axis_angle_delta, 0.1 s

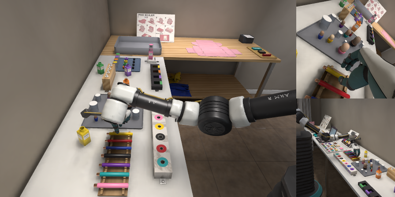R 586 -461 66, 0 -9 -100, 0 -100 9, 22, tips 15 28 125, 24 66 126, 6 65 125, -9 40 66, -21 39 60. Base. Camera 479 109 620, -3 -82 -57, -100 1 3

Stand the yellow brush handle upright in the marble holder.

position: 0.0 -0.1 -0.5; rotation: 0.11 0.26 -0.96 0.3; gripper: 2.2; thumb: 0.0 0.0 0.0; index: 0.0 0.0 0.0; middle: 0.0 -0.1 0.0; ring: 0.0 0.0 0.0; little: 0.0 0.0 0.0
base: 0.0 0.0 0.0
